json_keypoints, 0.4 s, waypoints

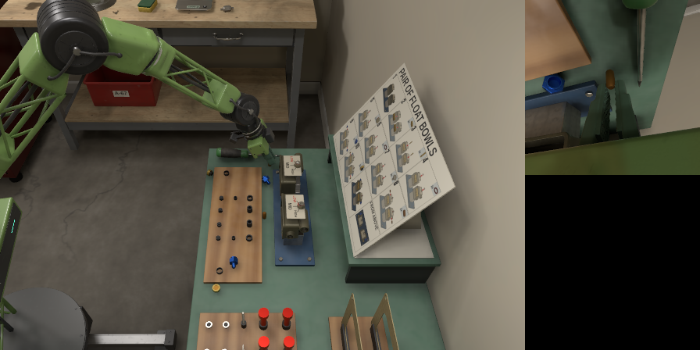R 999 169 899, 41 -8 -91, 19 98 0, 10. Base. Camera 782 -726 1866, 13 65 -75, 98 -19 1
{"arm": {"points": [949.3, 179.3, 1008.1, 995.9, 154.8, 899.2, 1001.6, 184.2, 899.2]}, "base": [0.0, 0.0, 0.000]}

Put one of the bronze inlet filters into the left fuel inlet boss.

{"arm": {"points": [957.5, 184.1, 1031.8, 1002.3, 154.9, 923.5, 1004.4, 181.8, 920.5]}, "base": [0.1, -0.2, 0.000]}
